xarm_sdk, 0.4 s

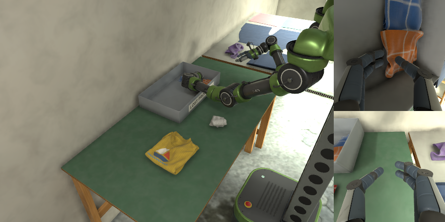R 575 -461 131, 82 -1 -57, 4 -100 8, 25, tips 0 -21 146, 12 21 146, -12 21 147. L 707 -137 35, 15 -55 -82, -11 -84 53, 24, tips 0 21 145, 12 -20 147, -12 -20 146. Base. Camera -27 1161 1004, 48 -61 -62, -81 -59 -4
right.set_servo_cartesian([575.3, -461.4, 131.3, 172.4, -54.8, 8.6])
right.set_gripper_position(168)
right.move_thumb(0.0, -21.5, 145.7)
right.move_index(11.5, 20.5, 146.3)
right.move_middle(-11.5, 20.6, 146.9)
left.set_servo_cartesian([706.7, -136.7, 34.9, 147.0, -11.0, -0.6])
left.set_gripper_position(163)
left.move_thumb(0.0, 21.1, 145.3)
left.move_index(11.5, -20.4, 146.9)
left.move_middle(-11.5, -19.9, 146.4)
base.move(0.0, 0.0, 0.0)

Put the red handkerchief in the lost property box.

right.set_servo_cartesian([575.5, -461.6, 131.1, 172.4, -54.8, 8.6])
right.set_gripper_position(170)
right.move_thumb(0.0, -22.0, 145.0)
right.move_index(11.5, 20.3, 146.3)
right.move_middle(-11.5, 21.1, 146.4)
left.set_servo_cartesian([707.0, -120.7, 34.6, 151.5, -11.0, -0.7])
left.move_thumb(0.0, 20.8, 145.2)
left.move_index(11.5, -21.2, 146.5)
left.move_middle(-11.5, -20.3, 146.6)
base.move(0.0, 0.1, 0.0)
